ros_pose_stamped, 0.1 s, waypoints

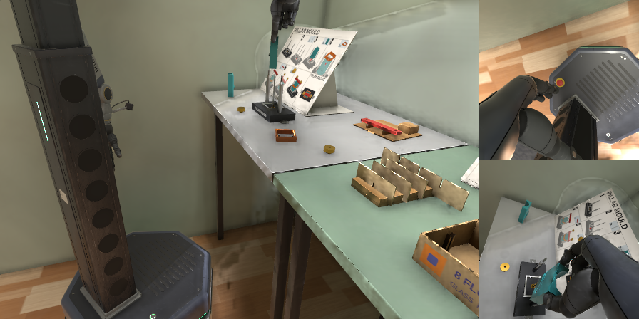R 410 -234 1050, -7 9 -99, 80 60 -1, 30, tips 16 17 124, 14 77 125, 6 45 63, -10 43 56, -22 42 51. L 42 153 637, -16 -71 -69, 2 -70 72, 96, tips 15 12 123, 21 -106 124, 4 -106 125, -13 -107 122, -28 -104 102. Base. Camera -375 -800 1109, 67 60 -43, 67 -74 1
right_pose: {position: {x: 0.4095, y: -0.2339, z: 1.0497}, orientation: {x: -0.448, y: -0.892, z: -0.022, w: 0.053}}
right_gripper: {position: 0.0297}
right_thumb: {thumb_x: 0.0157, thumb_y: 0.0166, thumb_z: 0.1242}
right_index: {index_x: 0.0138, index_y: 0.0774, index_z: 0.1253}
right_middle: {middle_x: 0.0061, middle_y: 0.0451, middle_z: 0.0626}
right_ring: {ring_x: -0.0101, ring_y: 0.0434, ring_z: 0.0556}
right_little: {little_x: -0.0219, little_y: 0.0416, little_z: 0.0509}
left_pose: {position: {x: 0.0420, y: 0.1526, z: 0.6369}, orientation: {x: 0.918, y: -0.022, z: -0.076, w: 0.388}}
left_gripper: {position: 0.0960}
left_thumb: {thumb_x: 0.0150, thumb_y: 0.0120, thumb_z: 0.1231}
left_index: {index_x: 0.0211, index_y: -0.1057, index_z: 0.1242}
left_middle: {middle_x: 0.0040, middle_y: -0.1062, middle_z: 0.1253}
left_ring: {ring_x: -0.0126, ring_y: -0.1069, ring_z: 0.1215}
left_little: {little_x: -0.0282, little_y: -0.1044, little_z: 0.1022}
base: {forward: 0.0000, left: 0.0000, turn_left: 0.000}

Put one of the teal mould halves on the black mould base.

right_pose: {position: {x: 0.4125, y: -0.2173, z: 1.0347}, orientation: {x: -0.370, y: -0.927, z: -0.021, w: 0.055}}
right_gripper: {position: 0.0146}
right_thumb: {thumb_x: 0.0162, thumb_y: 0.0406, thumb_z: 0.1192}
right_index: {index_x: 0.0170, index_y: 0.0536, index_z: 0.1205}
right_ring: {ring_x: -0.0102, ring_y: 0.0437, ring_z: 0.0554}
right_little: {little_x: -0.0215, little_y: 0.0416, little_z: 0.0509}
left_pose: {position: {x: 0.0423, y: 0.1527, z: 0.6360}, orientation: {x: 0.918, y: -0.024, z: -0.077, w: 0.388}}
base: {forward: 0.0001, left: 0.0000, turn_left: 0.000}
